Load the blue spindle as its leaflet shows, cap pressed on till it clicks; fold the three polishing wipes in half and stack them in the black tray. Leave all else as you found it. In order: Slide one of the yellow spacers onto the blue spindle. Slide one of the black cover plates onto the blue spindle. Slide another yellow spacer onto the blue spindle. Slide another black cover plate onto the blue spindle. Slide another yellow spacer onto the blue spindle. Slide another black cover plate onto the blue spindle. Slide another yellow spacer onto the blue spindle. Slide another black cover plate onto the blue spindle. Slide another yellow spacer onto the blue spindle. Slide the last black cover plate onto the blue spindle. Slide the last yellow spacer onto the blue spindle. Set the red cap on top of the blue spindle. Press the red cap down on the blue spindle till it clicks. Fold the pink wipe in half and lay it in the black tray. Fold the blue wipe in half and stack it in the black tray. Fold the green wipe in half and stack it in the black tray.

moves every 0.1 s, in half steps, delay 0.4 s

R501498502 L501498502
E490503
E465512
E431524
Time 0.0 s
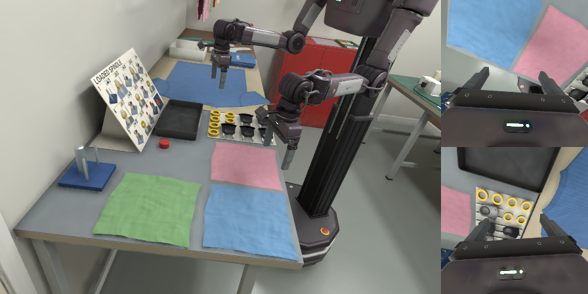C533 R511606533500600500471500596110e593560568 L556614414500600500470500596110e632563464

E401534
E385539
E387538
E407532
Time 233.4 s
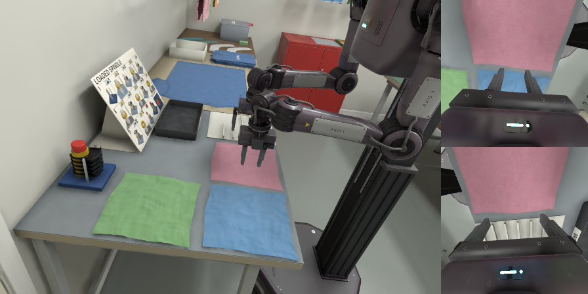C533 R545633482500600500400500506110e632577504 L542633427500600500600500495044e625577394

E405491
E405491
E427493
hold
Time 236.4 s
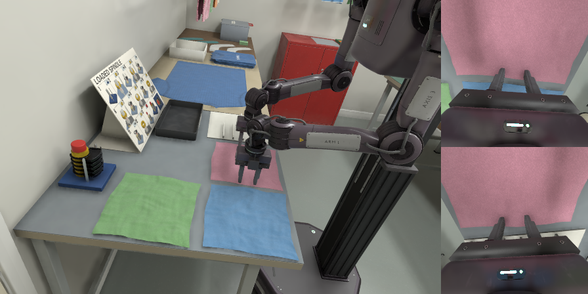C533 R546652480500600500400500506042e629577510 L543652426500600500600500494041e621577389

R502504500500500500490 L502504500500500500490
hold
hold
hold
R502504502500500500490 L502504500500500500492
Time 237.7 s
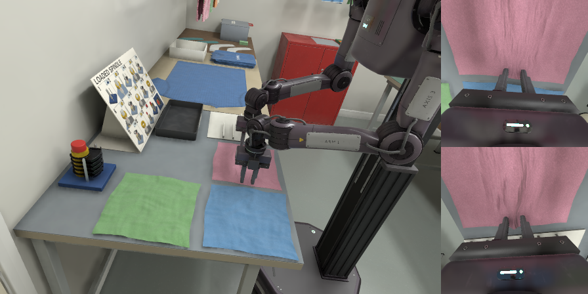C533 R546652480500600500400500506024e628577510 L543652426500600500600500494025e621577389

hold
hold
hold
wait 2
R502504502500500500491 L502504500500500500491
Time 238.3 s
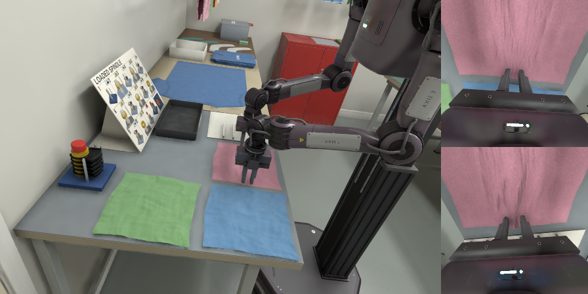C533 R546652480500600500400500506024e628577510 L543652426500600500600500494018e621577388

hold
hold
hold
L502504498500500500497
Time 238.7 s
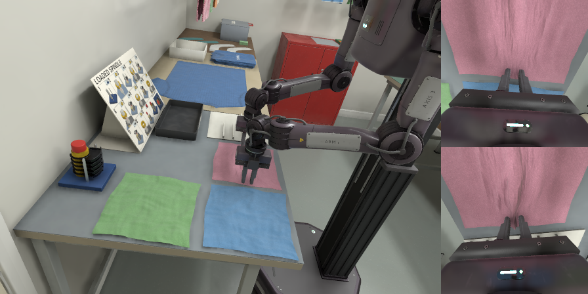C533 R546652480500600500400500506018e628577510 L543652426500600500600500494018e621577388

hold
R504504500500500500504
R504504500500500500495 L502504500500500500495
L504504500500500500495
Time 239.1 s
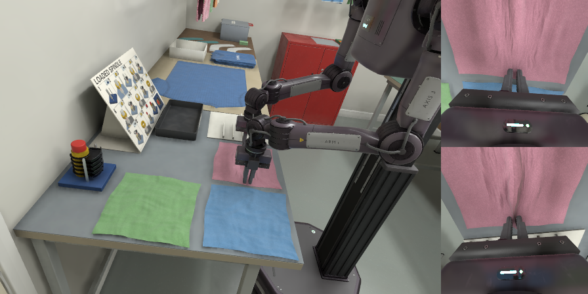C533 R546652480500600500400500506009e628577510 L543652426500600500600500494008e621577388

L504504500500500500495
R502504502
hold
hold
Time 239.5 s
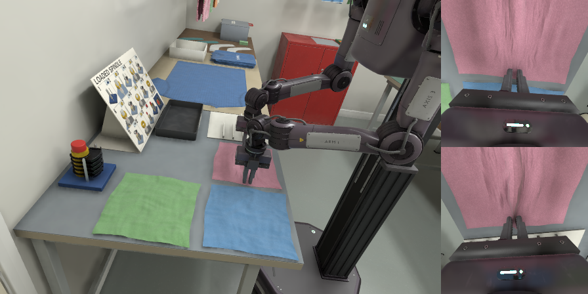C533 R546652480500600500400500506011e628577510 L543652426500600500600500494009e621577389

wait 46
L502496498
L502492498
L500490500
L502492502500500500540
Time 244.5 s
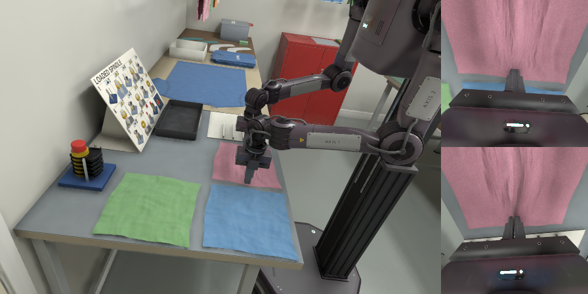C533 R546652480500600500400500506002e628577510 L543652426500600500600500494000e621577388

L502496502500500500540
L502498500500500500540
L500500500500500500540
L500500500500500500540
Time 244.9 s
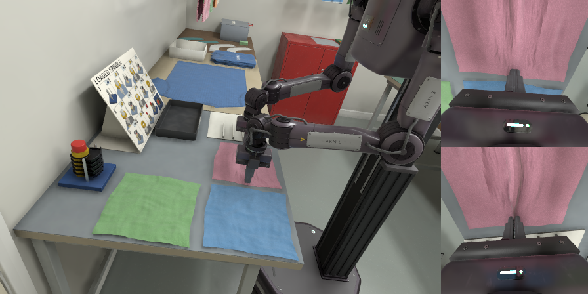C533 R546652480500600500400500506002e628577510 L543651426500600500600500494000e622577389

L502500500500500500540
L502498500500500500526
hold
L500500502
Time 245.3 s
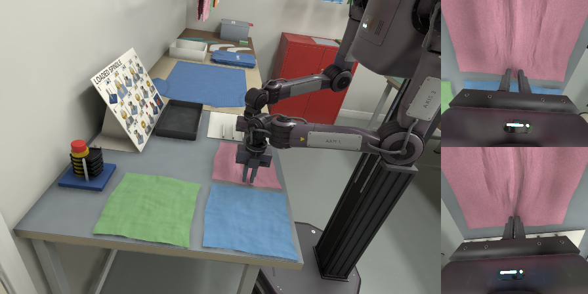C533 R546652480500600500400500506002e628577510 L543650426500600500600500494022e622577389

L500504502
L502508500
L502510498
L500510500
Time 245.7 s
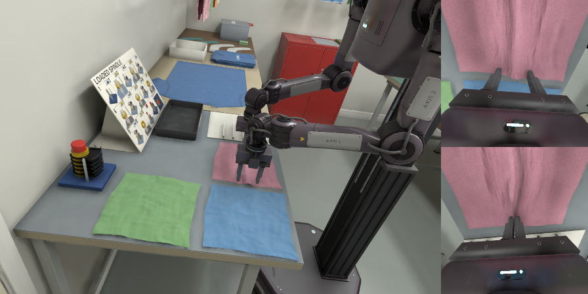C533 R546652480500600500400500506002e628577510 L543650426500600500600500494056e622577389

hold
hold
hold
L500506500500500500490
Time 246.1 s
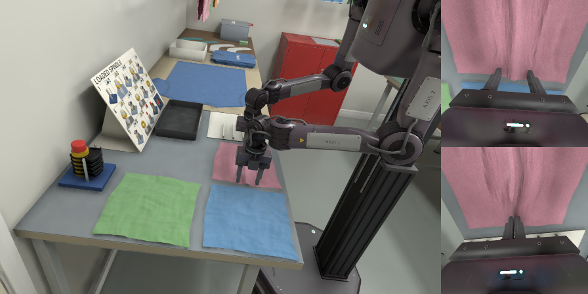C533 R546652480500600500400500506002e628577510 L543652426500600500600500494055e622577389

hold
hold
hold
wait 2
L504506500500500500490
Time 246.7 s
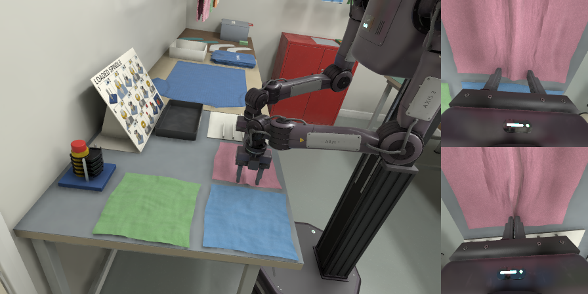C533 R546652480500600500400500506002e628577510 L543652426500600500600500494052e621577389

hold
hold
hold
L504506500500500500490
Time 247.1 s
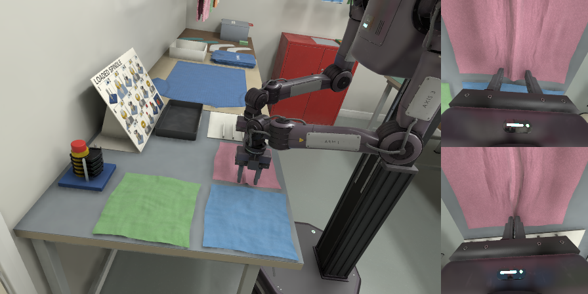C533 R546652480500600500400500506002e628577510 L543652426500600500600500494040e621577389

hold
L502506500500500500497
hold
L502506500500500500490
hold
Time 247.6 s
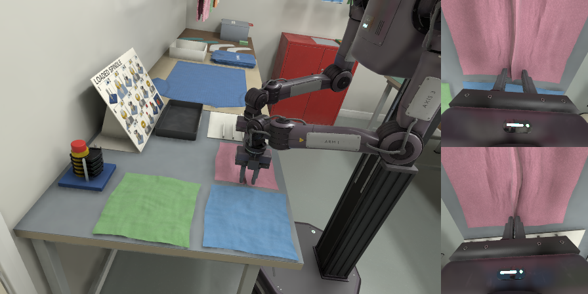C533 R546652480500600500400500506002e628577510 L543652426500600500600500494028e621577389

L504506500500500500497
hold
L502506500500500500492
L502506500500500500492
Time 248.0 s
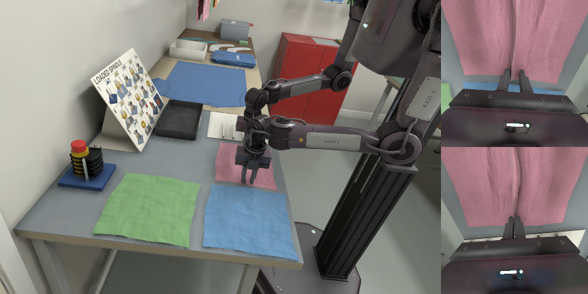C533 R546652480500600500400500506002e628577510 L543652426500600500600500494018e621577389

hold
hold
hold
hold
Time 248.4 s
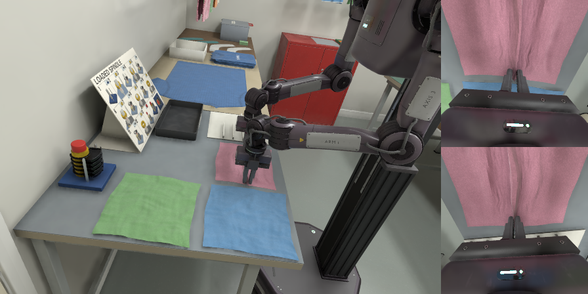C533 R546652480500600500400500506002e628577510 L542652426500600500600500494007e621577388

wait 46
R502490502 L504490498
R502474502 L504474498
R500460500500500502500 L500460500500500500495
R500454500500500504500 L500452500500500502500
R492448500500500506500 L492448502500500506500
R482444501501500510500 L482446501501500512500
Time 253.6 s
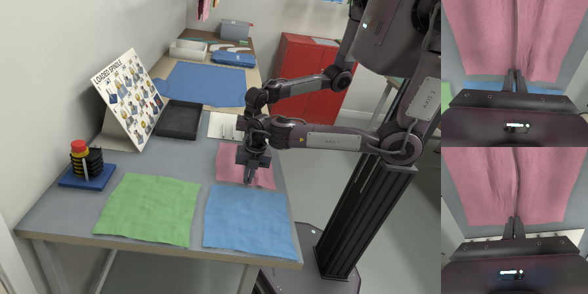C533 R546650481500600500400500506002e629577510 L543651425500600500600500494005e622577389

R470444502501500518500 L470446500501500518500
R460446504501500524500 L460446502501500524500
R452446505501500526500 L452444503501500526500
R448446503502500528500 L448446503502500528500
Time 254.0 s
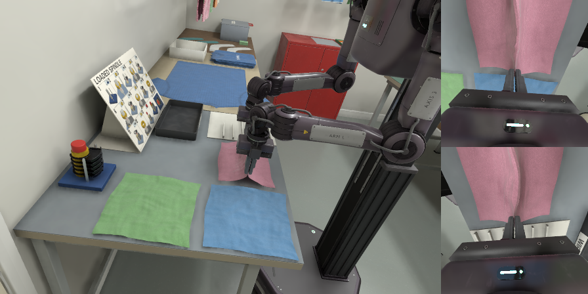C533 R544640481496600500400496506002e631577509 L541640426497600500600503494002e624577390

R444452503501500526500 L444452503502500528500
R440456505501500524500 L440456503501500524500
R436462504501500522500 L436462504501500520500
R434466504501500520500 L432466504501500520500
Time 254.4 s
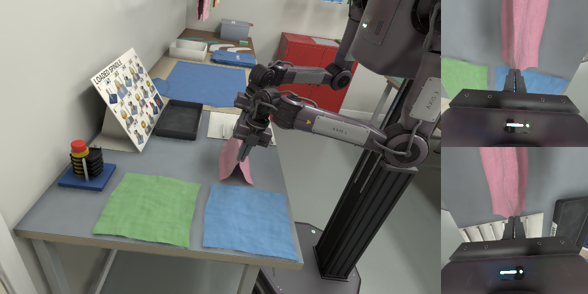C533 R535628481478598501403478506002e630577514 L531628426479598501598521494002e623577385

R432470506501500518500 L430472504503500518500
R432474506501500516500 L432474504503500516500
R434476504501500514500 L436476504501500514500
R440476503501500512500 L440478503501500514500
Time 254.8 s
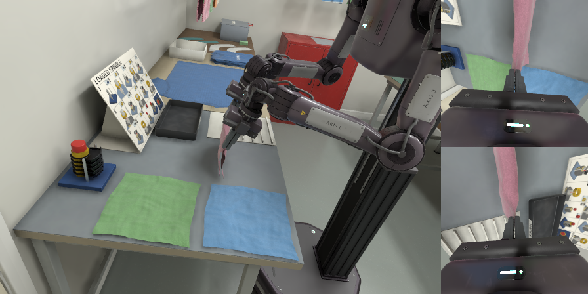C533 R521619482461592502408461506002e623575522 L517619427462592502592538494002e615575378

R454480503501500510500 L452482503501500512500
R468486502500500508500 L468486502500500508500
R484492501 L486490501
R498496500 L498496500500500502500
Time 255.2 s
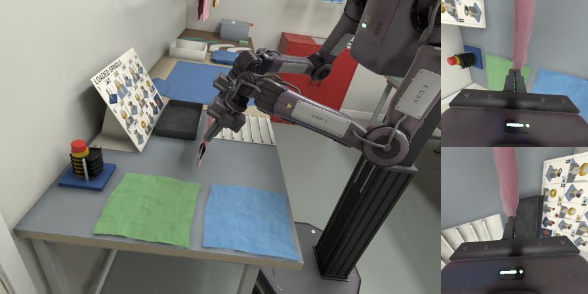C533 R505613483451587503413451506002e612573525 L502613428452587503587548495002e604573377

R504498500500500502500
hold
hold
hold
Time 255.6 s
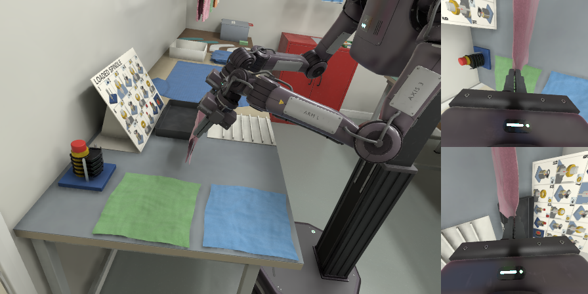C533 R499611484447585504415447505002e607571525 L495611428448585503585552495002e599571376

hold
hold
hold
hold
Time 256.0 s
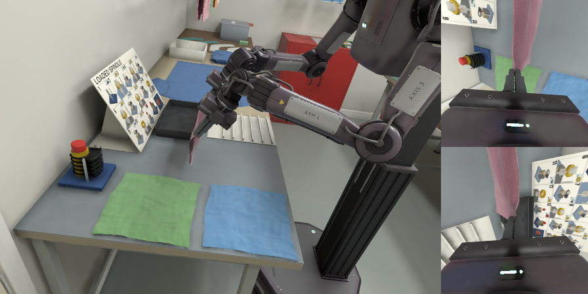C533 R499611484447585504416447505002e607571526 L495611428447585503585553495002e599571376

hold
hold
hold
B502494500
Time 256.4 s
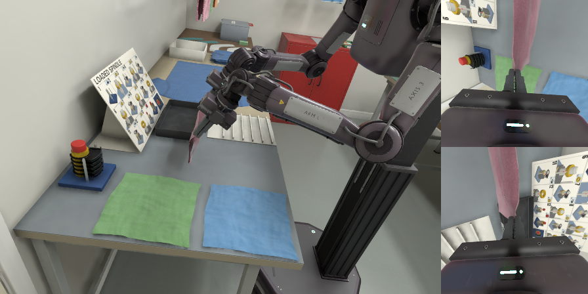C533 R499611484447585504416447505002e607571526 L495611428447585503585553495002e599571376

B504484500
B507472501
R501502512498500500500 B510462501
B512454501
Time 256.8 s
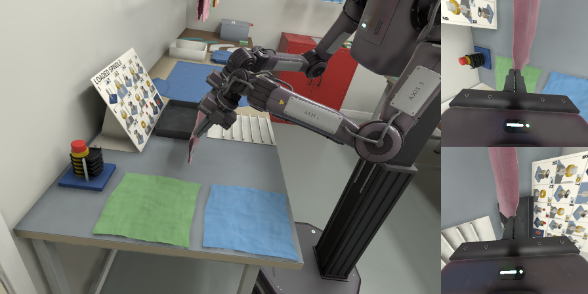C533 R499611484447585504416447505002e607571526 L495611428447585503585553495002e599571376

B514448501
B515444501
B515442501
B514443501
